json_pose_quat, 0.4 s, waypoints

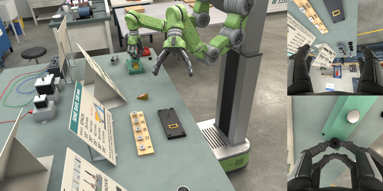R 552 -174 124, 0 0 -100, -89 -46 0, 20, tips 19 -19 146, 18 17 146, -18 5 142, -18 -5 142. L 535 436 285, 30 57 -77, -88 47 0, 126, tips 18 74 147, 18 -74 147, -18 -74 147, -18 74 147. Base. Camera 851 1255 737, -18 -82 -54, -96 27 -8
{"right": {"position": [0.552, -0.174, 0.124], "rotation": [0.002, 0.853, -0.522, -0.001], "gripper": 0.020, "thumb": [0.019, -0.019, 0.146], "index": [0.018, 0.017, 0.146], "middle": [-0.018, 0.005, 0.142], "ring": [-0.018, -0.005, 0.142]}, "left": {"position": [0.535, 0.436, 0.285], "rotation": [0.294, -0.484, 0.806, 0.175], "gripper": 0.126, "thumb": [0.018, 0.074, 0.147], "index": [0.018, -0.074, 0.147], "middle": [-0.018, -0.074, 0.147], "ring": [-0.018, 0.074, 0.147]}, "base": [0.000, 0.000, 0.000]}

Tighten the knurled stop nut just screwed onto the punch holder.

{"right": {"position": [0.570, -0.175, 0.124], "rotation": [0.002, 0.516, -0.857, 0.000], "gripper": 0.005, "thumb": [0.019, 0.010, 0.131], "index": [0.018, -0.022, 0.122], "middle": [-0.018, -0.020, 0.126], "ring": [-0.018, 0.020, 0.125]}}
